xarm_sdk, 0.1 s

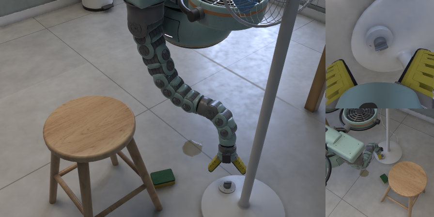R 175 402 105, 17 28 -95, -61 78 12, 87. Camera 948 930 1204, -49 -58 -65, -76 65 -1
arm.set_servo_cartesian([175.0, 402.2, 105.5, 172.9, 17.7, -143.9])
arm.set_gripper_position(848)

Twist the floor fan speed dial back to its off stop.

arm.set_servo_cartesian([177.8, 411.6, 83.4, 173.9, 17.9, -144.6])
arm.set_gripper_position(458)
